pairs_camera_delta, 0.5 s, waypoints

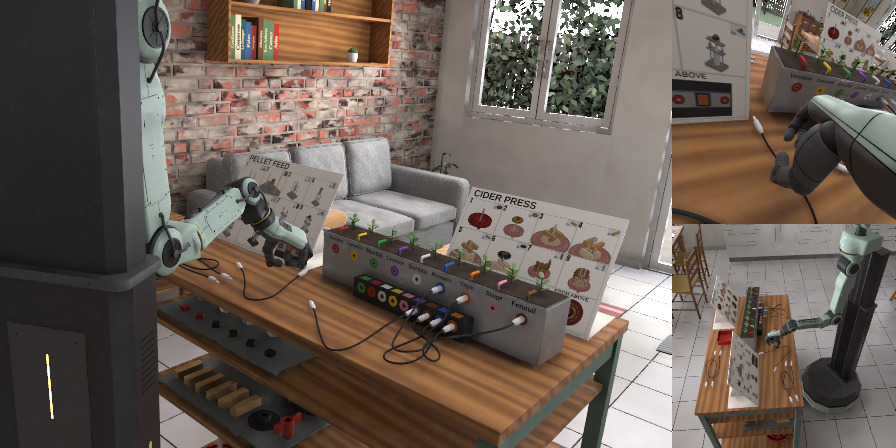R -130 116 1630, -10 86 50, 98 0 18, 11, tips 22 35 128, 23 78 130, 8 53 90, -13 48 80. Base. Camera 1468, 5 -96 -28

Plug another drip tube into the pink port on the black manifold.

position x=+9 y=-7 z=+38 rotation rx=+0.4 ry=+33.2 rz=+9.3 thumb thumb_x=+0 thumb_y=-1 thumb_z=+0 index index_x=+0 index_y=+0 index_z=+0 middle middle_x=+0 middle_y=+0 middle_z=+0 ring ring_x=+0 ring_y=+0 ring_z=-1 | base forward=+0 left=+0 turn_left=+0.0
